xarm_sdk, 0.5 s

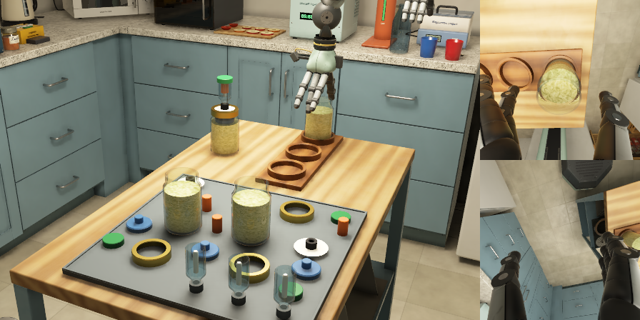R 491 -323 333, 0 0 -100, 0 100 0, 126, tips 0 -75 145, 23 74 147, 0 74 147, -23 74 147. L 615 43 128, -1 2 -100, 7 -100 -2, 126, tips 0 75 145, 23 -101 130, 0 -74 147, -23 -102 130. Base. Camera -106 1401 615, 54 -74 -40, -80 -60 1
right.set_servo_cartesian([491.4, -322.7, 332.8, 179.9, -0.1, -180.0])
right.set_gripper_position(850)
right.move_thumb(0.0, -75.3, 145.1)
right.move_index(23.0, 73.6, 146.7)
right.move_middle(0.0, 73.6, 146.7)
right.move_ring(-23.0, 73.6, 146.7)
left.set_servo_cartesian([614.7, 42.5, 127.8, -178.9, 0.5, 4.2])
left.set_gripper_position(850)
left.move_thumb(0.0, 75.2, 145.2)
left.move_index(23.0, -101.5, 130.0)
left.move_middle(0.0, -74.0, 146.7)
left.move_ring(-23.0, -102.2, 129.6)
base.move(0.0, 0.0, 0.0)

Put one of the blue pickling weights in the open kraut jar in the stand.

right.set_servo_cartesian([491.6, -322.7, 332.7, 180.0, 0.0, -180.0])
left.set_servo_cartesian([610.2, 59.3, 167.9, -179.0, 0.1, 7.7])
left.set_gripper_position(654)
left.move_thumb(0.0, 58.7, 145.0)
left.move_index(23.0, -102.7, 128.8)
left.move_middle(0.0, -54.2, 146.5)
left.move_ring(-23.0, -102.8, 129.0)
base.move(-0.1, 0.1, 0.0)
